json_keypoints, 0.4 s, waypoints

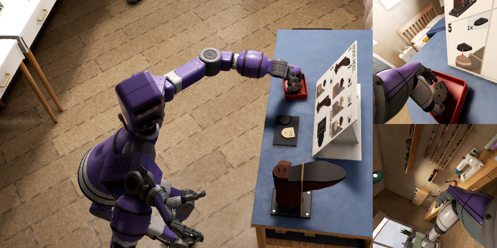R 379 -430 553, 100 0 7, 1 -99 -11, 96, tips 15 -12 123, 21 106 124, 4 106 125, -13 107 122. L 630 516 34, 0 0 -100, -47 -88 0, 59, tips 15 -9 125, 24 -83 126, 6 -84 125, -10 -40 66. Base. Camera 627 -1033 1711, -22 60 -77, 98 13 -17
{"right": {"points": [259.5, -429.5, 544.6, 378.8, -371.9, 558.9, 379.6, -487.2, 546.4], "thumb": [14.9, -12.0, 123.1], "index": [21.1, 105.6, 124.2], "middle": [3.9, 106.3, 125.3], "ring": [-12.6, 106.7, 121.6]}, "left": {"points": [629.5, 515.3, 154.3, 610.8, 481.1, 34.1, 648.3, 550.8, 34.4], "thumb": [15.0, -9.5, 124.8], "index": [24.2, -83.3, 125.5], "middle": [6.4, -83.9, 125.3], "ring": [-10.0, -40.2, 66.0]}, "base": [0.0, 0.0, 0.000]}

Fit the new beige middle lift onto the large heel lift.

{"right": {"points": [259.2, -429.6, 544.6, 378.5, -371.9, 559.0, 379.4, -487.2, 546.5]}, "left": {"points": [616.1, 488.6, 211.6, 604.7, 459.8, 88.0, 651.1, 531.0, 96.7], "thumb": [15.0, -6.5, 124.8], "index": [23.2, -87.4, 125.5], "middle": [6.4, -86.9, 125.3], "ring": [-10.0, -40.2, 66.1]}, "base": [0.0, 0.1, 0.000]}
